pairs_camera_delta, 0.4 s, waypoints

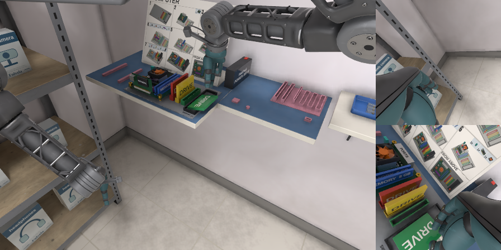R 69 -139 775, -9 92 39, 20 -36 91, 18, tips 15 31 124, 23 63 125, 6 64 125, -10 40 66. L -308 242 851, -1 77 63, 34 60 -72, 96, tips 15 12 123, 21 -106 124, 4 -106 125, -13 -107 122. Camera 1364, 0 -77 -64

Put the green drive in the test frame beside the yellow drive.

R: position x=+6 y=+4 z=-5 rotation rx=-7.5 ry=+23.0 rz=+23.9 grip=+4 thumb thumb_x=+0 thumb_y=-3 thumb_z=+1 index index_x=+1 index_y=+2 index_z=+1 middle middle_x=+0 middle_y=+2 middle_z=+1 ring ring_x=+0 ring_y=+0 ring_z=+0 | L: position x=+0 y=+0 z=+0
